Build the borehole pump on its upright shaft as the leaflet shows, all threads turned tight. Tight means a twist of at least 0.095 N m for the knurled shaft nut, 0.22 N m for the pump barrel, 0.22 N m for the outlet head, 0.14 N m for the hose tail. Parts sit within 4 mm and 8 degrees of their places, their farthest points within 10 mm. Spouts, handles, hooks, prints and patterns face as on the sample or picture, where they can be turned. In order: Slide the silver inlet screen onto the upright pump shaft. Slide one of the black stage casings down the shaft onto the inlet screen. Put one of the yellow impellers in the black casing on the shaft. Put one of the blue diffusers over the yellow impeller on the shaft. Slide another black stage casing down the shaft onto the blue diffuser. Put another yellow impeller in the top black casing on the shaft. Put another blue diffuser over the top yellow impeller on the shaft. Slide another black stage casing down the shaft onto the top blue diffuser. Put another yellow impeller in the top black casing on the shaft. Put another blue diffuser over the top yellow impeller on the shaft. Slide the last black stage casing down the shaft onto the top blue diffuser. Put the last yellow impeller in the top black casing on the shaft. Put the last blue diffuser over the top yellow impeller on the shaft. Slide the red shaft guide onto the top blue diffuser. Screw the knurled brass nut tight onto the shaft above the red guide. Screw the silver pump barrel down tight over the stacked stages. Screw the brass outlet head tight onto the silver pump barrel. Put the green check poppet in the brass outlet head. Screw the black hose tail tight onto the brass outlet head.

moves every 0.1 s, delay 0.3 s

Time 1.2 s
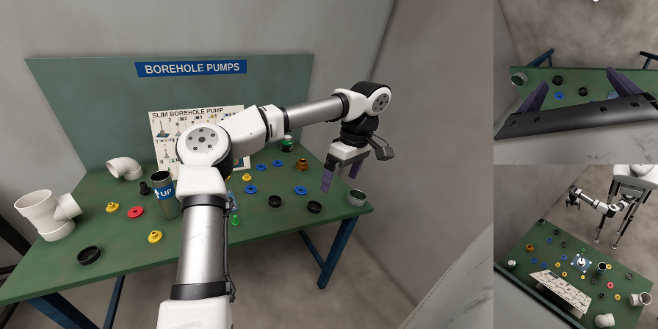C533 R567584356500600499415499448110e485542322 E470533

hold
B503498498
B512492492
B523484485
B533476478
B541470472
B547466469
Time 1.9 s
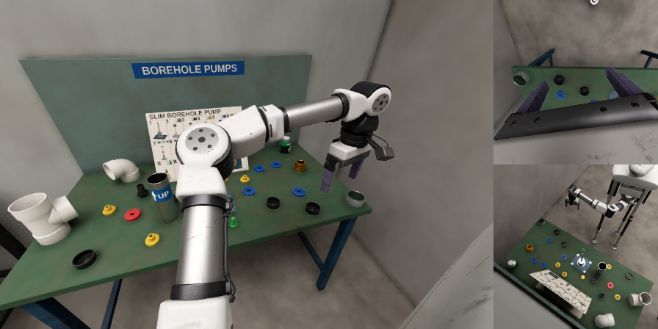C533 R567584356500600500415500448110e485542323 E470533

B550464467
B549464467
B546467469
B540471473
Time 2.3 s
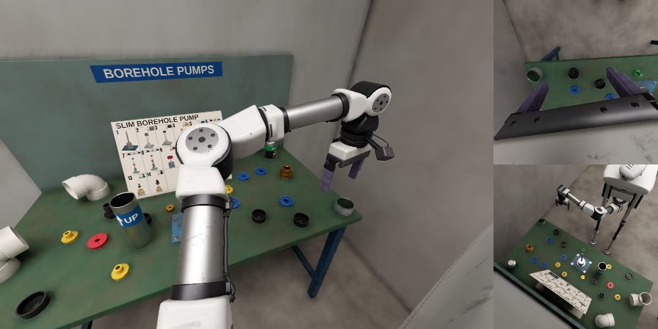C533 R567584355500600499415500448110e483541318 E470533

B532477478
B523484484
B512492492
hold
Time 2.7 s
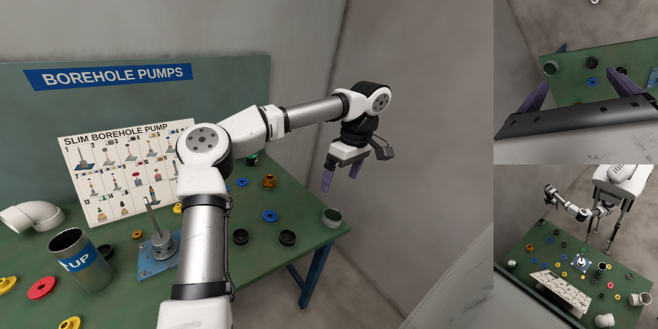C534 R567584355500600499415499448110e485541322 E470533

hold
hold
hold
hold
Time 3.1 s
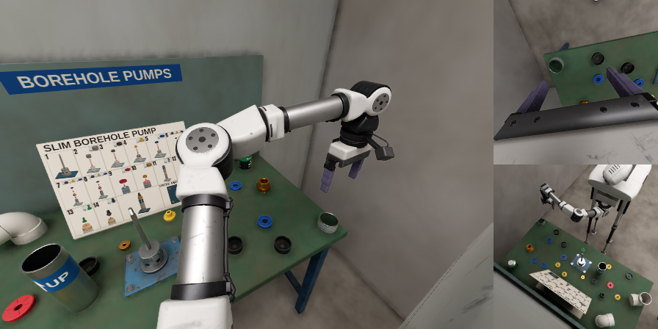C533 R567584356500600500415500448110e485542323 E470533

hold
hold
E510501
E535503
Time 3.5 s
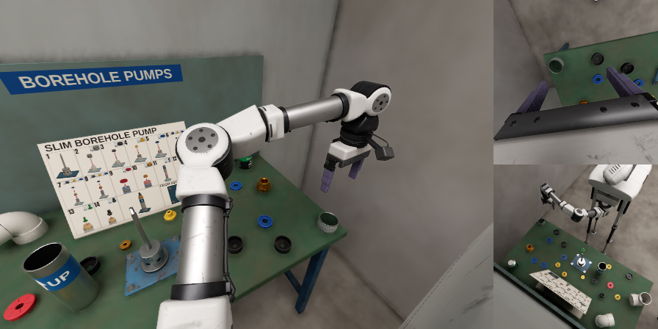C533 R567584356500600499415499448110e485542322 E470533

E569506
E597508
E610510
E602509
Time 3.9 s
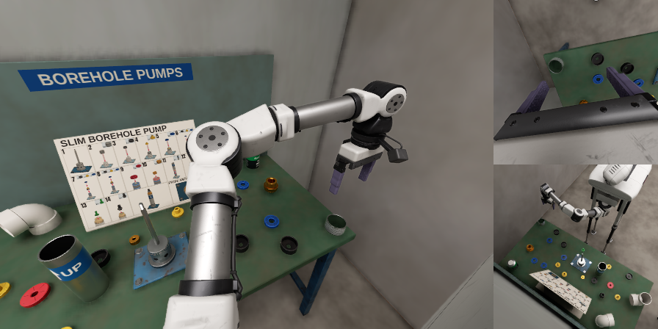C534 R582584347500600500409499458110e496541324 E477534

E575507
hold
hold
hold
